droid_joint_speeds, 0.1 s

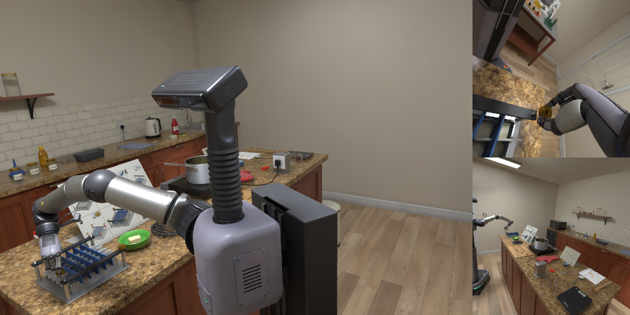R joints 121 31 -37 53 -138 96 33, 442 -437 113, 0 1 -100, 0 100 1, 10, tips 13 24 104, 13 55 105, 6 37 53, -8 35 47. Torso joints 826. Base. Camera 288 589 657, -40 -88 -26, -90 43 -8

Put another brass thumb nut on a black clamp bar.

[-0.03, 0.01, 0.01, -0.04, 0.01, 0.02, 0.01, 1.00, 0.000, 0.000, 0.000, 0.000, 0.000, 0.000, 0.000, 0.000, 0.000, 0.000, 0.000, 0.000, 0.000, 0.000, 0.000, 0.00]
